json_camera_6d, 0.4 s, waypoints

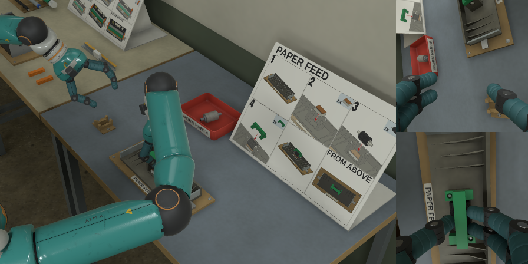R -96 68 1311, -6 70 71, 79 -40 47, 13, tips 0 -17 144, 12 14 145, -12 14 146. L -253 -104 1382, 64 60 48, -73 67 13, 59, tips 0 39 145, 12 -38 146, -12 -38 147. Base. Camera 957, 1 -77 -63
{"right": {"position": [-0.096, 0.068, 1.311], "rotation": [-0.616, -0.589, 0.523, 0.785, -0.405, 0.468], "gripper": 0.013, "thumb": [0.000, -0.017, 0.144], "index": [0.012, 0.014, 0.145], "middle": [-0.012, 0.014, 0.146]}, "left": {"position": [-0.253, -0.104, 1.382], "rotation": [0.251, 0.433, -0.866, -0.729, 0.673, 0.125], "gripper": 0.059, "thumb": [0.000, 0.039, 0.145], "index": [0.012, -0.038, 0.146], "middle": [-0.012, -0.038, 0.147]}, "base": [0.000, 0.000, 0.000]}

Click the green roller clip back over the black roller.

{"right": {"position": [-0.095, 0.050, 1.292], "rotation": [-0.618, -0.630, 0.470, 0.781, -0.425, 0.458], "gripper": 0.055, "thumb": [0.000, -0.039, 0.145], "index": [0.012, 0.034, 0.146], "middle": [-0.012, 0.035, 0.147]}, "left": {"position": [-0.253, -0.104, 1.382], "rotation": [0.257, 0.432, -0.864, -0.731, 0.672, 0.119], "gripper": 0.060, "thumb": [0.000, 0.039, 0.145], "index": [0.012, -0.038, 0.146], "middle": [-0.012, -0.038, 0.147]}, "base": [0.000, 0.000, 0.000]}
